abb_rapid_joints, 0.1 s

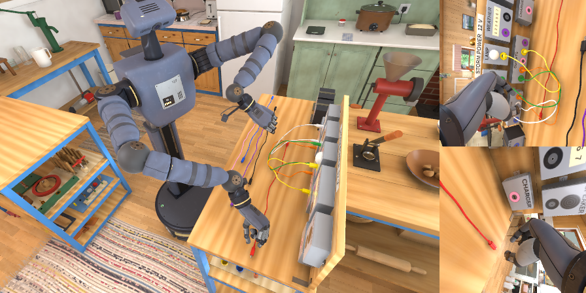R joints 89 17 -118 71 40 -53 48, 723 -148 929, 27 -52 -81, 90 43 3, 12, tips 15 28 124, 15 65 125, 6 44 74, -10 40 66, -21 39 60. L joints 117 39 -125 131 49 -88 74, 486 222 1055, 13 56 -82, -98 19 -3, 13, tips 15 -27 124, 15 -66 126, 6 -44 74, -10 -40 66, -21 -39 60. Torso joints 744. Base. Camera 904 -406 1691, -55 45 -70, 69 72 -7
T_ROB_R: MoveAbsJ [89.4,17.4,-118.3,70.6,39.7,-52.8,48.0], vmax, fine, tool0;
T_ROB_R: g_MoveTo 11.8;
T_ROB_R: Set_thumb [15.3,27.8,124.1];
T_ROB_R: Set_index [15.3,65.4,125.2];
T_ROB_R: Set_middle [6.4,43.7,74.5];
T_ROB_R: Set_ring [-9.8,39.9,65.9];
T_ROB_R: Set_little [-21.1,38.7,59.8];
T_ROB_L: MoveAbsJ [117.2,39.0,-125.2,131.2,48.9,-87.5,74.3], vmax, fine, tool0;
T_ROB_L: g_MoveTo 12.7;
T_ROB_L: Set_thumb [15.4,-27.5,124.1];
T_ROB_L: Set_index [14.8,-66.5,125.9];
T_ROB_L: Set_middle [6.2,-43.8,73.9];
T_ROB_L: Set_ring [-9.9,-40.0,65.7];
T_ROB_L: Set_little [-21.2,-38.9,59.6];
Set_torso [743.7];
Set_base [0.0,0.0,0.0];

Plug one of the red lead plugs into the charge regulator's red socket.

T_ROB_R: MoveAbsJ [86.0,12.6,-121.3,67.3,32.2,-58.5,51.8], vmax, fine, tool0;
T_ROB_R: g_MoveTo 11.4;
T_ROB_R: Set_thumb [15.2,27.9,124.1];
T_ROB_R: Set_index [15.2,65.2,125.1];
T_ROB_R: Set_middle [6.4,43.9,74.6];
T_ROB_R: Set_ring [-9.9,40.2,65.5];
T_ROB_R: Set_little [-20.8,38.6,59.9];
T_ROB_L: MoveAbsJ [117.2,39.0,-125.3,131.1,48.8,-87.4,74.3], vmax, fine, tool0;
T_ROB_L: g_MoveTo 12.2;
T_ROB_L: Set_thumb [15.8,-27.7,123.9];
T_ROB_L: Set_index [14.6,-66.3,125.8];
T_ROB_L: Set_middle [6.0,-43.6,73.8];
T_ROB_L: Set_ring [-10.1,-40.1,65.5];
T_ROB_L: Set_little [-21.3,-39.3,59.3];
